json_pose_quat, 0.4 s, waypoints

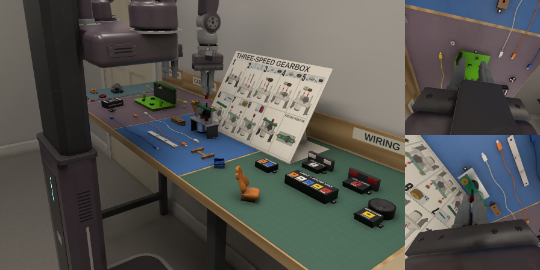R 314 -67 158, -1 0 -100, -92 39 1, 9. L 354 239 153, 1 0 -100, -100 0 -1, 30. Base. Camera -404 -1040 464, 55 76 -36, 81 -58 1
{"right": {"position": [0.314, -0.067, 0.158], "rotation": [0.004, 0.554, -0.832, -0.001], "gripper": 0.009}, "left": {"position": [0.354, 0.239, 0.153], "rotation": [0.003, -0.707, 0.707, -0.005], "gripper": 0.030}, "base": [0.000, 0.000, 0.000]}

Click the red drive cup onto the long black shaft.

{"right": {"position": [0.315, -0.068, 0.157], "gripper": 0.000}, "left": {"position": [0.354, 0.238, 0.152]}}
